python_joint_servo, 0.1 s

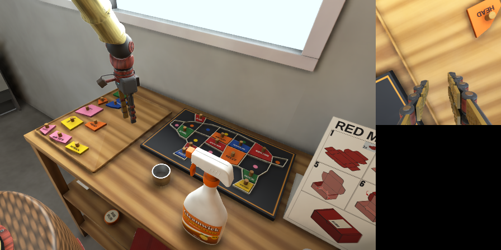R joints -32 26 34 82 -1 37 42, 546 321 937, 1 0 -100, 17 99 0, 34. Torso joints 311. Base. Camera 216 -310 1450, 57 54 -63, 72 -69 6
arm.servo_j([-0.559, 0.458, 0.586, 1.435, -0.014, 0.650, 0.739])
arm.gripper.move(0.034)
torso.move(0.311)
base.move(0.000, 0.000, 0.000)

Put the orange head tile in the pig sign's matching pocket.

arm.servo_j([-0.665, 0.452, 0.594, 1.446, -0.002, 0.637, 0.777])
